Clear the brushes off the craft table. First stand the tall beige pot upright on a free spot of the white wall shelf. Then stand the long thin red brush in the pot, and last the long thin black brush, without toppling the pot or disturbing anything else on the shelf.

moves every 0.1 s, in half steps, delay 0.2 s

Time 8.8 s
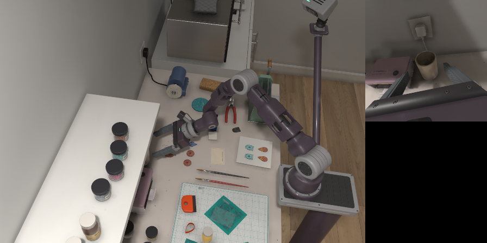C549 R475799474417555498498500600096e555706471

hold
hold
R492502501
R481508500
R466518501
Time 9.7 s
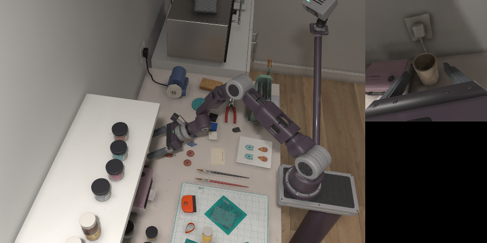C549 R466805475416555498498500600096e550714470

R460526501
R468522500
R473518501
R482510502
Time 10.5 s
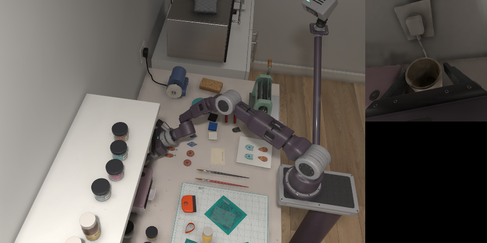C549 R455812475416555499498500600096e544725466

R500500500500500500460
hold
hold
R500500500500500500460
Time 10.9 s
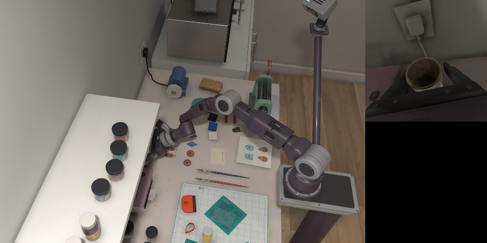C549 R455812475416555499499500600076e544725466

R500500500500500500490
R500492500500500500490
R500478500500500500490
R498456501500504500500
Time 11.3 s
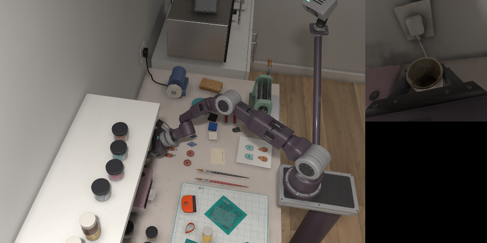C549 R455812475416555499499500600074e544725466

R499440503500506500500
R499440504500506500500
R499450504501506502500
R499468503
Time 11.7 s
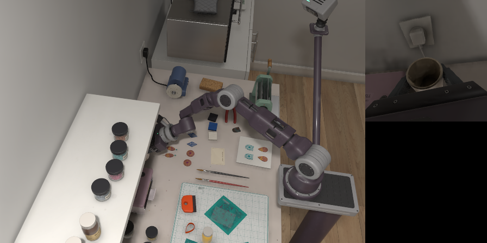C549 R455800475417555502503500600074e546715465

hold
hold
R498496501
R499482503500502500500
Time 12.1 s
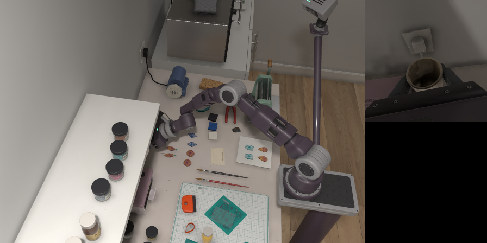C549 R454797476416555503504500600074e546712465

R498462505500506500500
R498438507500510500500
R499422509499512498500
R501404510499514498500
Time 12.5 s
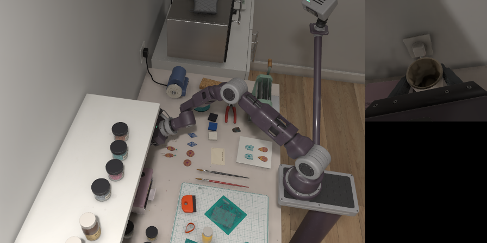C549 R454788477417555508509500600074e547706463

R503392514500516500500
R507390514500518500500
R509390514500518500500
R512390515501518502500
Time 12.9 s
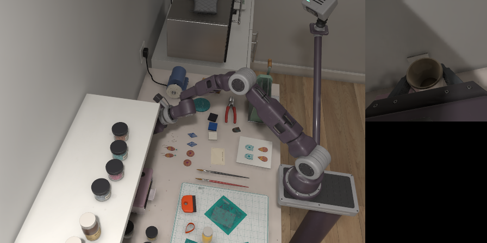C549 R455769479418556516519500598074e553691459

R514390516501516502500
R518390515501516502500
R519392512501514502500
R521390505501510502500
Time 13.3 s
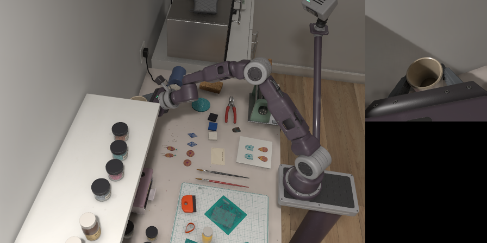C549 R459744482421555527533500594074e564679458

R522390501499506503500
R521392495499504503500
R521394488
R521392480500500500500
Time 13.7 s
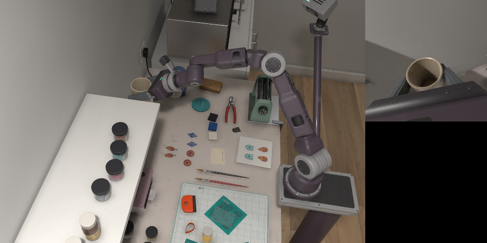C549 R463721482422555531537500593074e574672458

R518394473
R515398463501498502500
R511400454501496502500
R509408442501494502500
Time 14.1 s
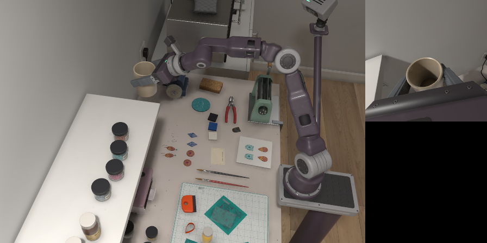C549 R467702477422555531537500593074e580666454

R505416430501492502500
R501430417501490502500
R495444406500488500500e497480456
R491464397500486500500
